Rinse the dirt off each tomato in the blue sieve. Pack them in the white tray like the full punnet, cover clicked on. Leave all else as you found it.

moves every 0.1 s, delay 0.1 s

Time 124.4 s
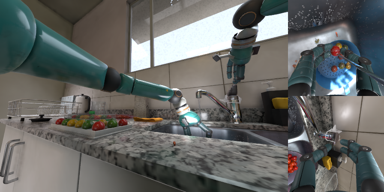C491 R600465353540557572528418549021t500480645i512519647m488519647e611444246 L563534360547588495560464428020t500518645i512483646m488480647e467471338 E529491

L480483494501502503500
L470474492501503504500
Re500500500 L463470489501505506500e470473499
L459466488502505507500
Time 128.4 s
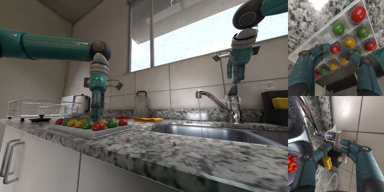C491 R600465353540557572528418549021t500480645i512519647m488519647e611444245 L461506330500600500538500408031t500525646i512478646m488476647e390454309 E529491

Li500499500
hold
hold
hold
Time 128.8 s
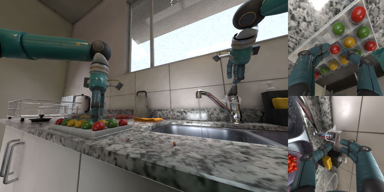C491 R600465353540557572528418549021t500480645i512519647m488519647e611444245 L461506330500600500538500408031t500525646i512477646m488476647e390454309 E529491

hold
hold
hold
hold
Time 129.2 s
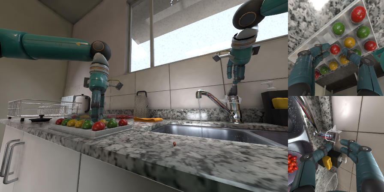C491 R600465353540557572528418549021t500480645i512519647m488519647e611444245 L461506330500600500538500408031t500525646i512477646m488476647e390454309 E529491

hold
hold
hold
hold
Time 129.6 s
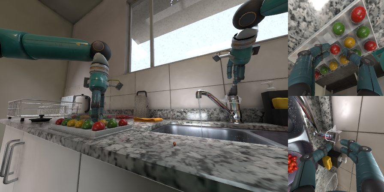C491 R600465353540557572528418549021t500480645i512519647m488519647e611444245 L461506330500600500538500408031t500525646i512477646m488476647e390454309 E529491

hold
hold
hold
hold
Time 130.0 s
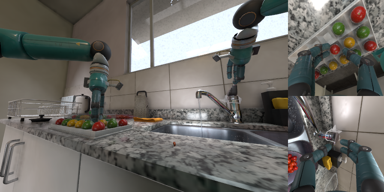C491 R600465353540557572528418549021t500480645i512519647m488519647e611444245 L461506330500600500538500408031t500525646i512477646m488476647e390454309 E529491

hold
hold
hold
hold
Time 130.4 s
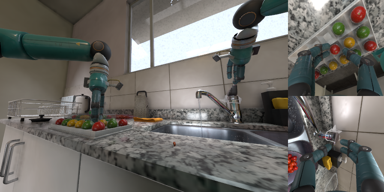C491 R600465353540557572528418549021t500480645i512519647m488519647e611444245 L461506330500600500538500408031t500525646i512477646m488476647e390454309 E529491

hold
hold
hold
hold
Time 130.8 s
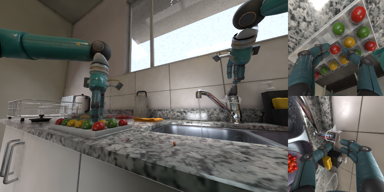C491 R600465353540557572528418549021t500480645i512519647m488519647e611444245 L461506330500600500538500408031t500525646i512477646m488476647e390454309 E529491

hold
hold
L500489500
L503478500500499500500
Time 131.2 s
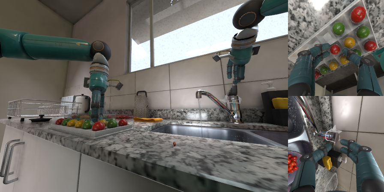C491 R600465353540557572528418549021t500480645i512519647m488519647e611444245 L461506330500600500538500408031t500525646i512477646m488476647e390454309 E529491

L517477499500495500500
L533484497500491500500
L544491497500487500500e537484527
L549497496499486500500
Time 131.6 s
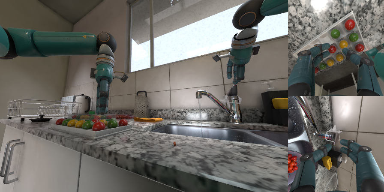C491 R600465353540557572528418549021t500480645i512519647m488519647e612444246 L468498330500600501545500411031t500525646i512477646m488476647e396451314 E529491

L551499496500485500500
L552501496500485500500
L551501496500485500500
L551503496500485499500e549490515
